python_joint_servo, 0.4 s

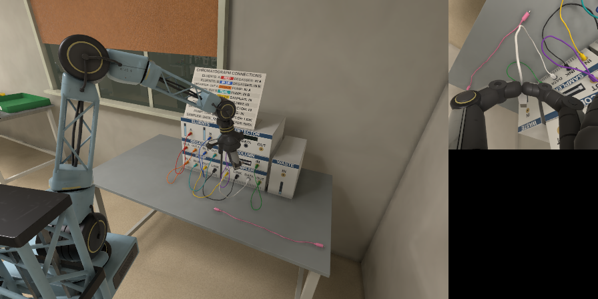R joints -8 19 -57 108 17 49 -81, 530 -418 259, 12 -21 -97, 90 43 2, 0, tips 0 -14 158, 30 126 156, 0 7 161, -30 126 156. Torso joints 395. Base. Camera -340 -492 774, 88 13 -45, 16 -99 4
arm.servo_j([-0.139, 0.330, -1.001, 1.880, 0.293, 0.857, -1.412])
arm.gripper.move(0.000)
arm.move_thumb(0.000, -0.014, 0.158)
arm.move_index(0.030, 0.126, 0.156)
arm.move_middle(0.000, 0.007, 0.161)
arm.move_ring(-0.030, 0.126, 0.156)
torso.move(0.395)
base.move(0.000, 0.000, 0.000)

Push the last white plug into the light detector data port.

arm.servo_j([0.094, 0.339, -0.788, 1.778, 0.407, 0.939, -2.061])
arm.move_thumb(0.000, -0.011, 0.156)
arm.move_index(0.030, 0.126, 0.155)
arm.move_middle(0.000, 0.000, 0.157)
